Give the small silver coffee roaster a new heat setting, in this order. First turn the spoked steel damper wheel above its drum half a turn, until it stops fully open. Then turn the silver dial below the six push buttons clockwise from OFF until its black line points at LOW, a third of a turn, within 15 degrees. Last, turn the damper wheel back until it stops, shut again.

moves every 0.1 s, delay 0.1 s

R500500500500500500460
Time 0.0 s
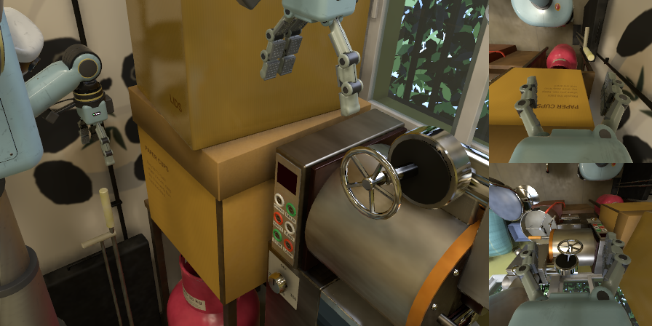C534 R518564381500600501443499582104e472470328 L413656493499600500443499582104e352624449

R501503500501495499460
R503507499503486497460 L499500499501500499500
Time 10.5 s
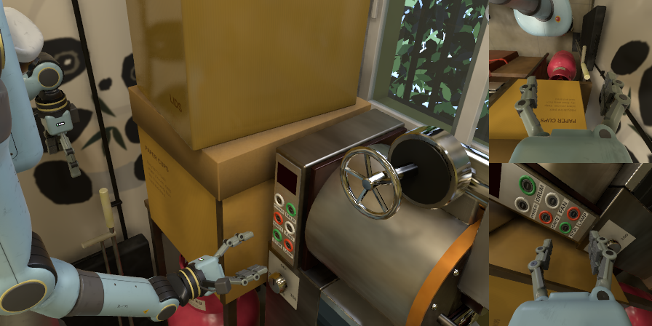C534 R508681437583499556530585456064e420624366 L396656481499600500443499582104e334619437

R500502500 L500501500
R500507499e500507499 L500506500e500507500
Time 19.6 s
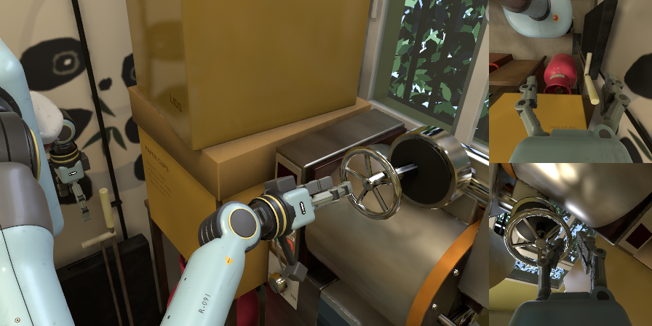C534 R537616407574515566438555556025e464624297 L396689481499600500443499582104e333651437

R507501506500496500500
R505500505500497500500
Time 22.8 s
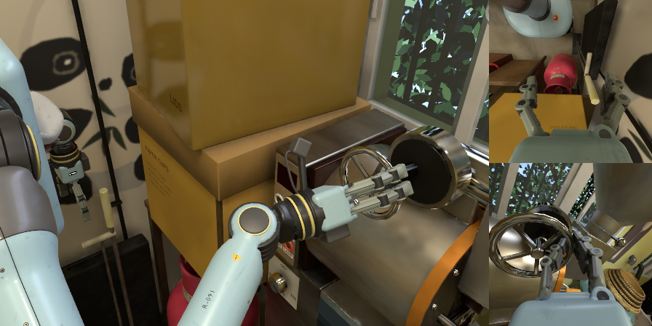C534 R555600392592484536521443421010e464631304 L396688481499600500443499582104e333651437

hold
R494498502499499499515
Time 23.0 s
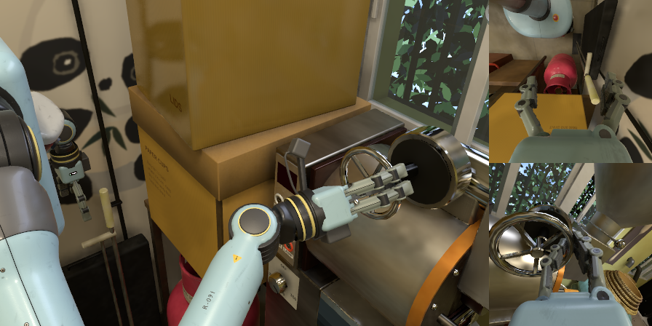C534 R555600392592484537521441422010e464630304 L396689481499600500443499582104e333651437

R493498501
R490498498
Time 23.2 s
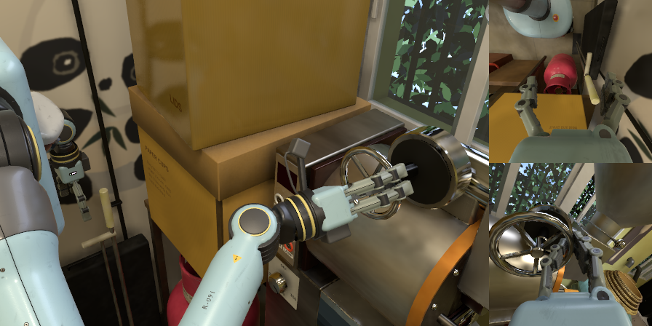C534 R555600392591484537521441422012e464630303 L396689481499600500443499582104e333651437

R491500495
R489501492
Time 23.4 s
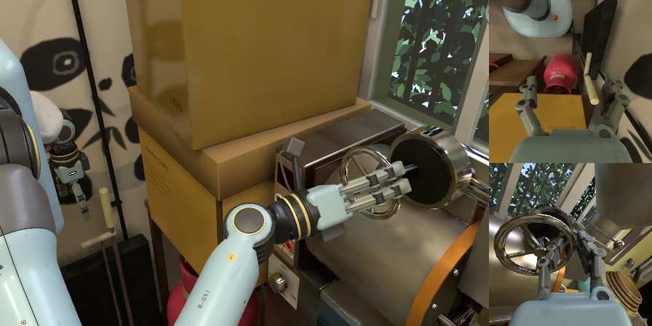C534 R553600392591484538521441422026e464629302 L396689481499600500443499582104e333651437

R484502490
R476504487
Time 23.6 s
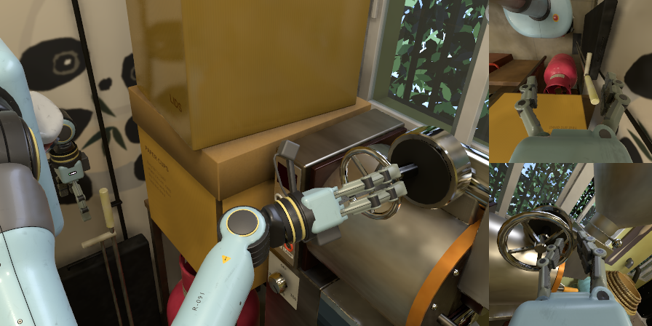C534 R551601390591484538522441422026e464625298 L396689481499600500443499582104e333651437

R471508484500500499535
R469514483
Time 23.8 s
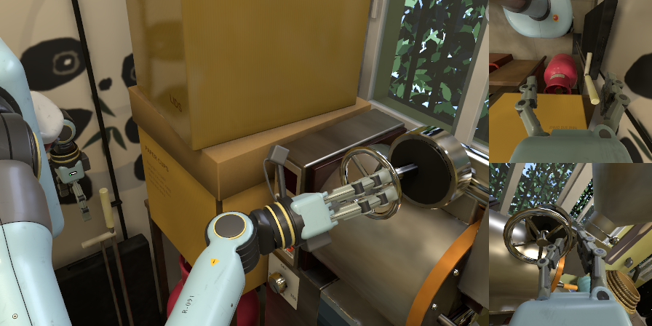C534 R546602388591484538522441423026e464618292 L396689481499600500443499582104e334651437

R471519485
R476520487
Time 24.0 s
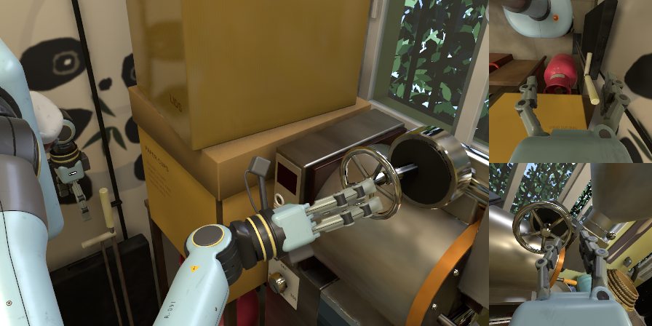C534 R540605385591484538522440423040e464608287 L396689481499600500443499582104e333651437

R482519490
R490512494
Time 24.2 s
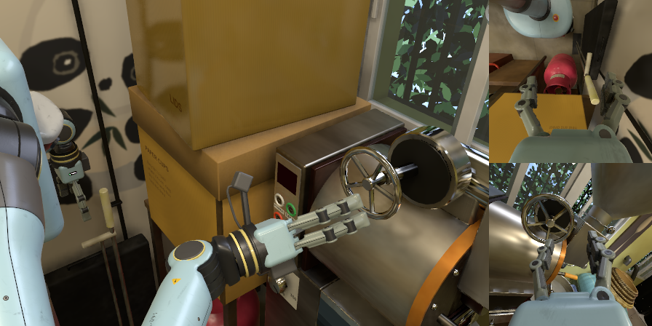C534 R535609382591484538522441423061e462605284 L396689481499600500443499582104e333651437

hold
hold
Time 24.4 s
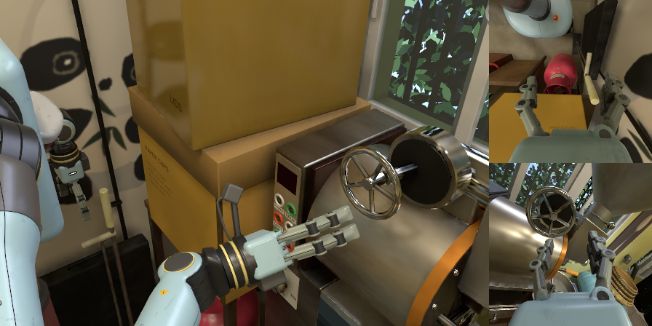C534 R532612381591484538521441422061e458607283 L396689481499600500443499582104e333651437

hold
hold
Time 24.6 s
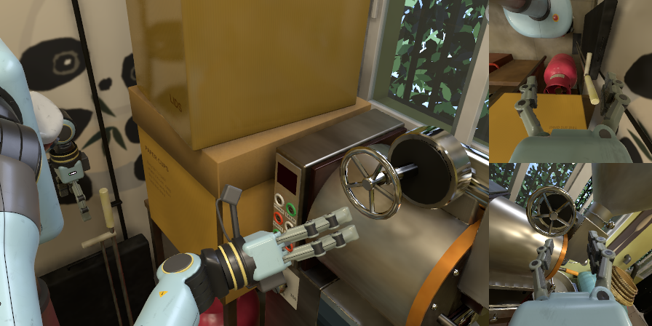C534 R532612381591484538522441422061e458607283 L396689481499600500443499582104e333651437

hold
hold
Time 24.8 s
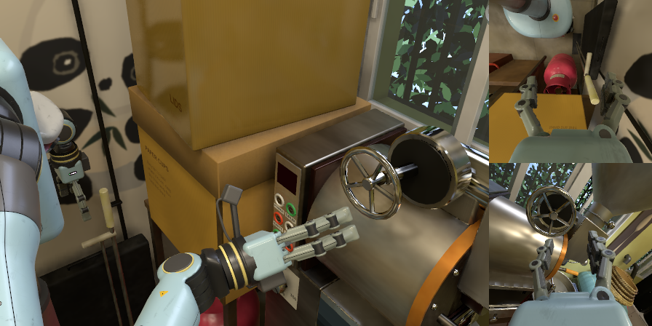C534 R532612381591484538521441422061e458607283 L396689481499600500443499582104e333651437

hold
hold
